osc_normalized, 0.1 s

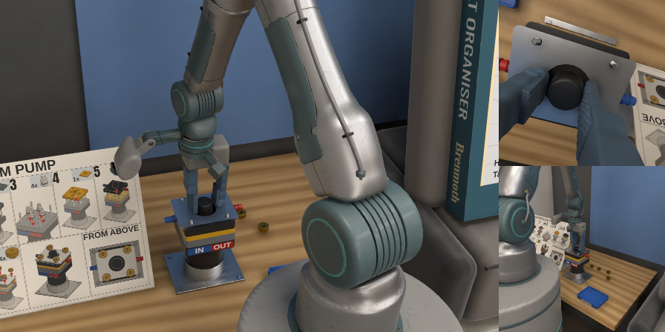R 462 140 184, 0 1 -100, -7 100 1, 35. Base. Camera -619 366 1086, 77 -24 -59, -26 -96 5

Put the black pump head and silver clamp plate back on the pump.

[0.000, 0.000, 0.000, 0.000, 0.000, 0.000, -0.02, 0.000, 0.000, 0.000]
